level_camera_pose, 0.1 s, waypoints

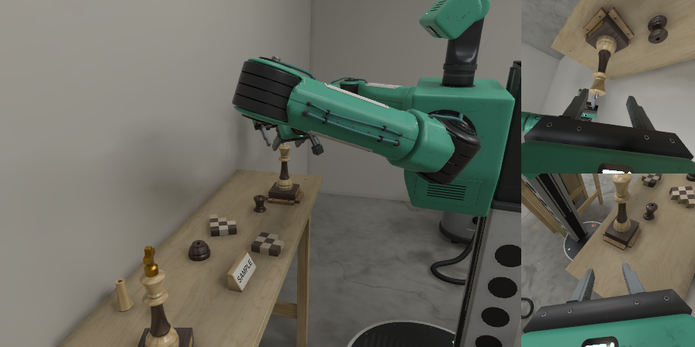R 49 406 1405, 29 70 -65, -92 0 -40, 50. L 74 343 1145, -28 66 70, -93 0 -37, 68. Camera 553, -1 36 93, 100 2 0
R512602601529570435408500460050 L518586536472566570407500463068

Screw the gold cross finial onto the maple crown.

R512602601528571436408500460050 L515584529460570559417500444068
